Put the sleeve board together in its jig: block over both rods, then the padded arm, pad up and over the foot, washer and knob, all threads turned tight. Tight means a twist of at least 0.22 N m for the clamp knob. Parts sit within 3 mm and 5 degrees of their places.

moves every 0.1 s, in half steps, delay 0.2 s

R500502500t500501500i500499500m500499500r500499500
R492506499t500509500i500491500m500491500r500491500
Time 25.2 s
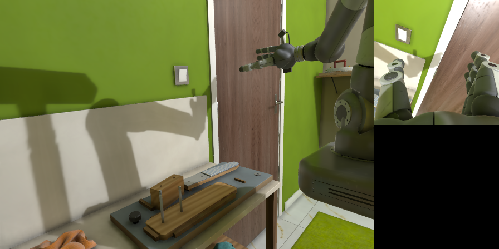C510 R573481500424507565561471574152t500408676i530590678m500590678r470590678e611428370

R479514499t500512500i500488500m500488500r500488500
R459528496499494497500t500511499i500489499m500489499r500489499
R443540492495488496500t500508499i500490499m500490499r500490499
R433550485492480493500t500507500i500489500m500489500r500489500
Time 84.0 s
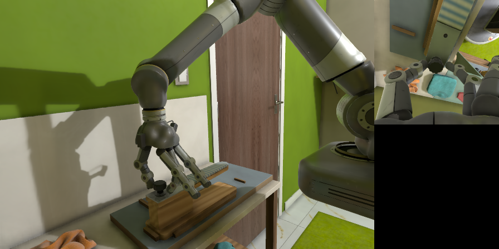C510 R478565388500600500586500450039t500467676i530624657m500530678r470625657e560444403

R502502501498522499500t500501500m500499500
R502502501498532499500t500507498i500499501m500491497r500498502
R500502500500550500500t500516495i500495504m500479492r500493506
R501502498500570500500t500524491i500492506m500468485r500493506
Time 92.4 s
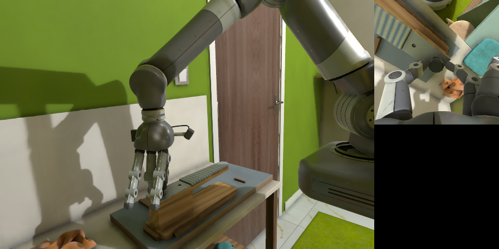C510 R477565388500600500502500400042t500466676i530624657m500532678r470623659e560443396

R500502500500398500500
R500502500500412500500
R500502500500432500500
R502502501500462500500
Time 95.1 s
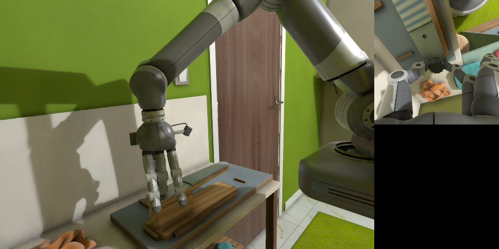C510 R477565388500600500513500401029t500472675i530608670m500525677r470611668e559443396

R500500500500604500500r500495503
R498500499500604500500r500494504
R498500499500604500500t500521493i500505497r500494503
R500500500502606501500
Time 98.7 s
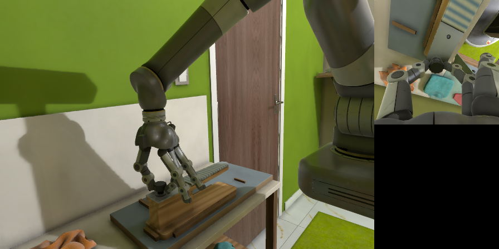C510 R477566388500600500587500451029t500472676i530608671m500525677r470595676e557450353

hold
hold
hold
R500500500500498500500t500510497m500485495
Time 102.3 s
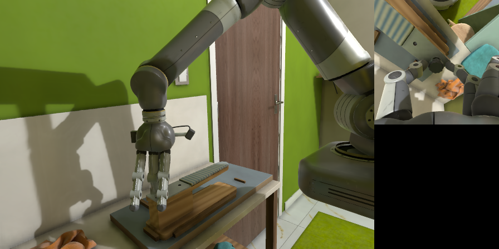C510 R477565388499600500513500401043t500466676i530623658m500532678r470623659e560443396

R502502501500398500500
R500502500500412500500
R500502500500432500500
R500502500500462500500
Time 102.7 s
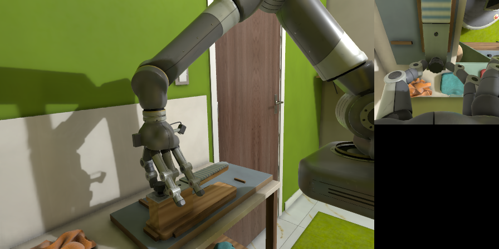C510 R478565388500600500577500436043t500466676i530623658m500532678r470623659e560444402

R500502500500488500500
hold
hold
R500502500500504500500t500504500m500496500r500502498
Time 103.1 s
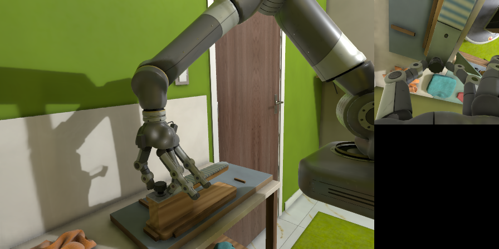C510 R478565388500600500587500451043t500466676i530623658m500532678r470623659e560444403

R500502500500506500500t500505500m500495500
R500502500500508500500t500505500
R502502501500512500500t500505500m500495500
R502502501500522500500t500501500m500499500
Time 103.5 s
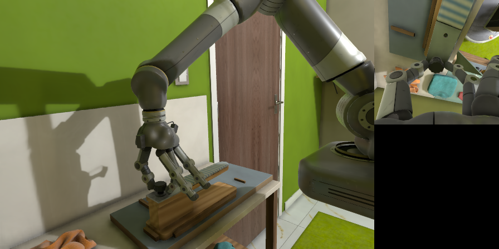C510 R478565388500600500585500448035t500469676i530623658m500528678r470622660e560444403

R500502500500532500500t500509497i500499500m500487496r500501499
R500502500500550500500t500517494i500496504m500475490r500497502
R500502500500570500500t500523491i500493506m500468486r500494505e503494473
R500500500500588500500i500492506r500493506
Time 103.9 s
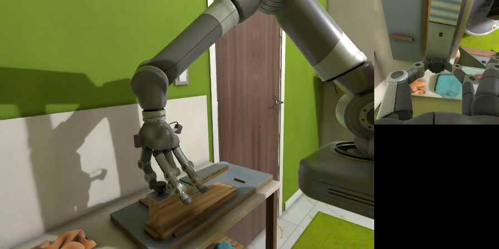C510 R478566388500600500564500423030t500472675i530619662m500525677r470618663e560444401

R501500498500600500500t500522492i500492506m500468486r500494504
R500500500500604500500i500493505r500495503
R500500500500604500500i500493504r500495503
R498500499500604500500i500495503r500493504
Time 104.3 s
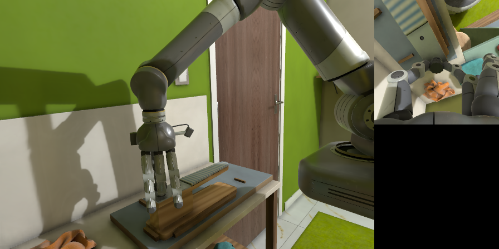C510 R477566388500600500503500400029t500472675i530611668m500525677r470610669e560443395

R498500499500604500500i500495503r500492504
R500500500500604500500i500494503m500469487r500493504
R500500500500604500500r500494503
R500500500500604500500t500521492i500495502r500494503
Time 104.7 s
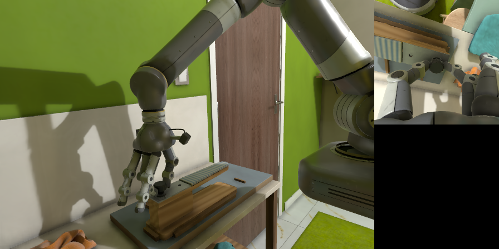C510 R477566388500600500431500428029t500472675i530604672m500525677r470602673e559442390

R499500502500604500500i500495502r500496502
R499500502500604500500i500495502r500496501
R499500502500604500500e501498468
R499500502501606498500
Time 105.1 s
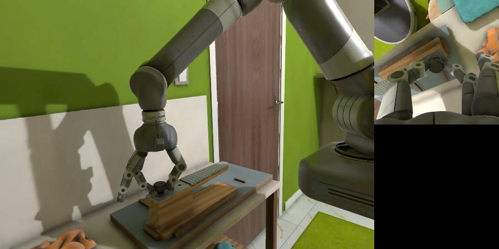C510 R477566388500600500400500499029t500472675i530597675m500525677r470596676e559442386

R500500500501606498500
R502500501500604500500
R502500501500604500500
R502500501500604500500
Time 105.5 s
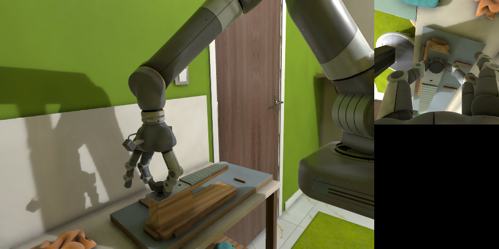C510 R477566389500600500430500572029t500472675i530596676m500525677r470594676e559443379

R502500501500604500500
R502500501500604500500
R502500501500604500500
R502500501500604500500
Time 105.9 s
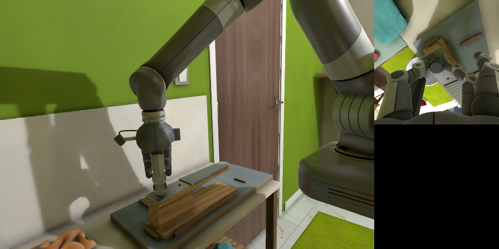C510 R477566389500600500503500600029t500472675i530596676m500525677r470594676e559443374

R502500501500604500500
R502500501500604500500e503508463
R503500499500606500500
R503500499500604500500
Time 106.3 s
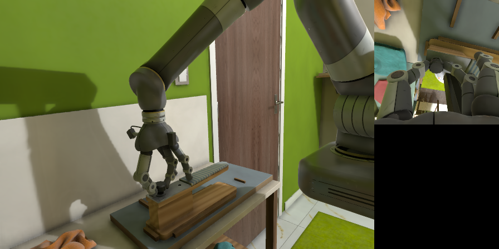C510 R477566389500600500574500568029t500472675i530596676m500524677r470594676e558445367

R503500499500604500500
R503500499500604500500
R503500499500600500500
R502500501500582500500
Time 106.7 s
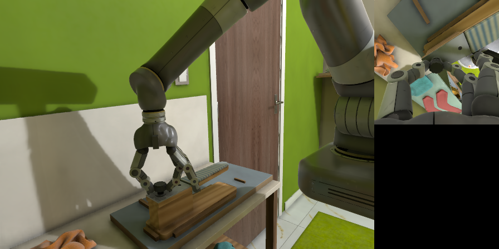C510 R478566388500600500599500485029t500472675i530596676m500524677r470594676e557448358

R500500500500560500500e499514466
R500500500500532500500
hold
hold
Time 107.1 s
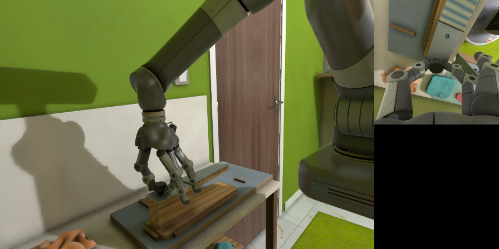C510 R478566388500600500586500450029t500472675i530596676m500525677r470594676e556451352

hold
hold
R502498501
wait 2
Rt500511497m500484495
R500498500500496500500t500501500m500499500
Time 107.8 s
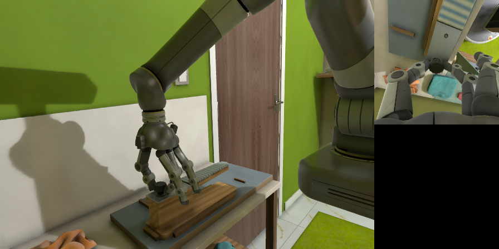C510 R478566388500600500587500450029t500472675i530596676m500525677r470594676e557451352

R502498501500490500500t500498500m500501500
R502500501500482500500t500497500m500502500
R502500501500460500500t500497499m500503499
R500502500500436500500t500497500i500502499m500504500r500502499
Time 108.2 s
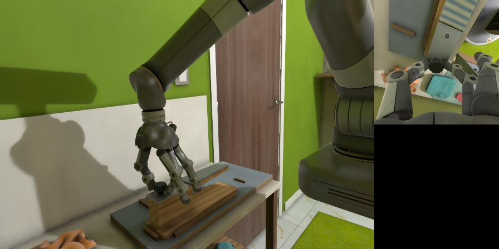C510 R478565388500600500590499457034t500469676i530596676m500527678r470594676e557451353

R500502500499416502500m500503500
R502502501500402500500i500512494m500502500r500512494
R501502503500394500500i500519489m500502500r500519489
R499502502500392500500t500499500i500519488r500517490
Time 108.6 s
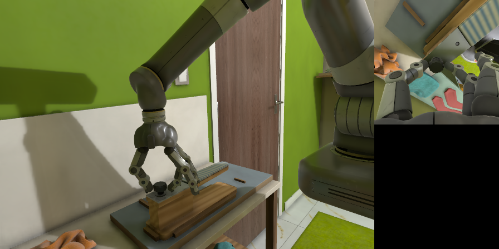C510 R478565388500600500599500516040t500467676i530600674m500530678r470598674e558447360

R499502502500394500500i500515489r500513491
R500502500500394500500t500499500i500510492r500509493
R498500499500394500500i500507495r500508494
R500502500498394499500i500504497
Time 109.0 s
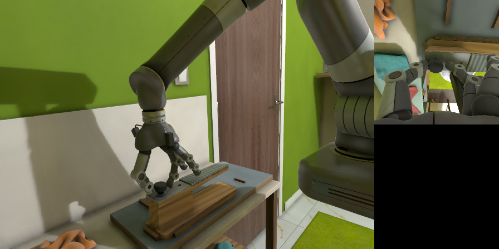C510 R478565389500600501555499583042t500466676i530620660m500532678r470617662e558445368

R500502500498394499500r500504498
R499502502500394500500r500503498
R500502500500394500500e505494523
R500502500498394499500
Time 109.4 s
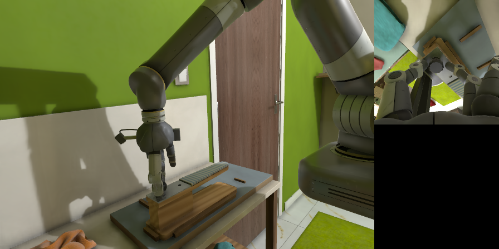C510 R477565389500600501477499597042t500466676i530625657m500532678r470624657e559443375

R500502500498394499500
R500502500500396500500
R501502498500410500500
R501500498500432500500
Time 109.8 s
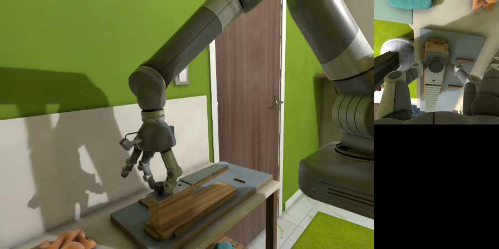C510 R477566389500600500414500551042t500466676i530624657m500532678r470625657e559443381

R500502500500462500500
R500502500
hold
hold
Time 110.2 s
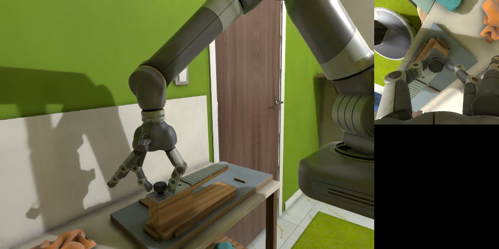C510 R477565388500600500402500519042t500466676i530624657m500532678r470625657e559442383

hold
hold
R502504501
hold
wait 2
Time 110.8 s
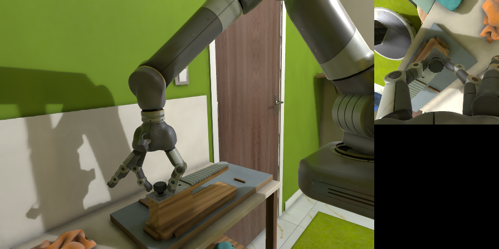C510 R477566388500600500402500520042t500466676i530624657m500532678r470625657e559442383

Rt500508500m500493500
R500502500t500502500m500497500
Rt500509498i500498502m500487497r500497503
Rt500500501i500500499m500496500r500499500
Rt500501500m500499500
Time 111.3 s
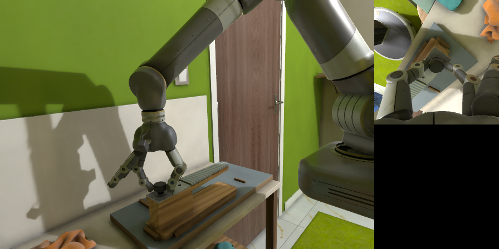C510 R477566388500600500402500520032t500470675i530624658m500526677r470624658e559442383

Rt500510497i500499501m500487496r500498501
Rt500519493i500497502m500475490r500494505
Rt500523491i500494504m500468486r500493506
Ri500492506r500492506
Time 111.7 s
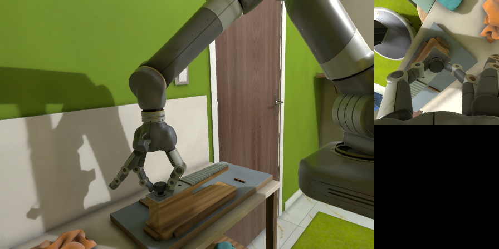C510 R477566388500600500402500520029t500472675i530619662m500525677r470620661e559443383

Rt500522492i500492506m500468486r500492506
Ri500492505r500492505
Ri500492505r500492505
Ri500492505r500492505
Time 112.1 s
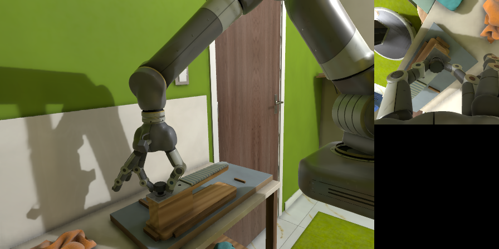C510 R477566388500600500402500520029t500472675i530610668m500524677r470611667e559442383

R500500500500504500500i500492505r500492505
R500500500500514500500i500493504r500492504
R500500500500526500500r500491504
R500500500500540500500
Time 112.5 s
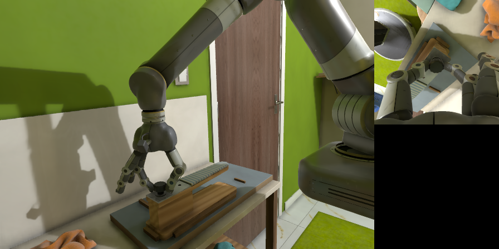C510 R477566388500600500403500525029t500472675i530601674m500524677r470602673e559442383

R500500500500556500500
R500500500500570500500i500498501r500498501
R500500500500578500500e502500475
R500500500500582500500
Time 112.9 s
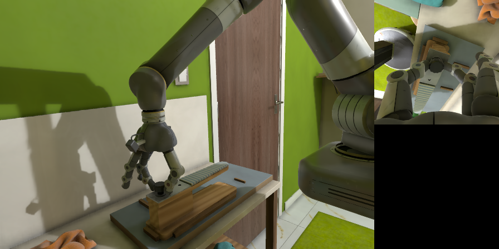C510 R477566388500600500421500561029t500472675i530599675m500524677r470595675e559443380

R500500500500576500500
R500500500500562500500
R500500500500548500500
R500500500500536500500
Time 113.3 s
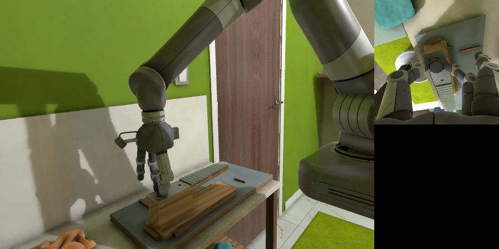C510 R477566389500600500466500594029t500472675i530597676m500524677r470595676e559443376

R500500500500522500500
hold
hold
R500500500499510502500
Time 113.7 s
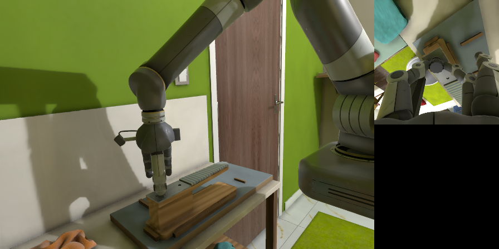C510 R477566388500600500483500599029t500472675i530597676m500524677r470595676e558443374

R500500500499520502500
R500500500500534500500
R500500500500546500500
R500500500500550500500
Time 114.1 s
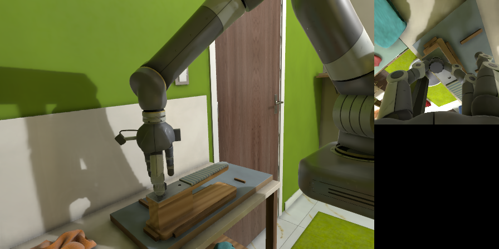C510 R477566388500600500498500600029t500472675i530597676m500524677r470595676e559443373

R502500501500552500500
R502500501500552500500
R502500501500552500500
R502500501500552500500
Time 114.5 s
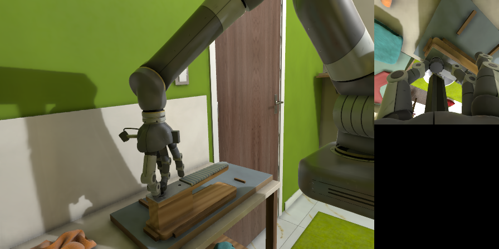C510 R477566388500600500536500593029t500472675i530597676m500524677r470595676e559444370

R502500501500550500500
R502500501500538500500
R502500501498526499500e503502486
R502500501500514500500
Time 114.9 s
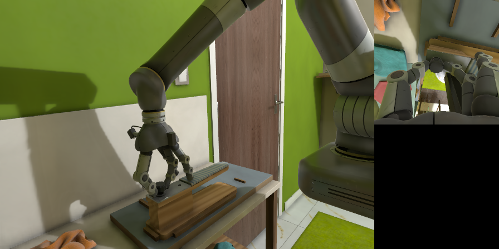C510 R477566388500600500565500576029t500472675i530597676m500524677r470595676e558445367

R500500500500506500500
hold
hold
hold
